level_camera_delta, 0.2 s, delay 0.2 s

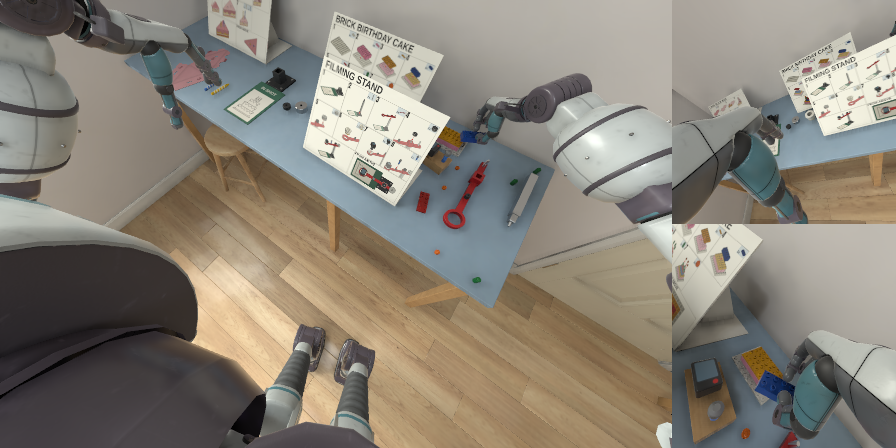R 474 566 581, -7 100 1, 14 0 99, 8, tips 24 37 134, 27 76 136, 9 56 78. L -306 332 449, 0 100 0, -31 0 -95, 119, tips 21 14 152, 30 -130 154, 6 -130 154. Base. Camera 679, 0 91 41, 100 0 0

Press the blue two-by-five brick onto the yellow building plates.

R481512553501537500492t501509495i501491496m500500500 L500500500500500500500 B500500500
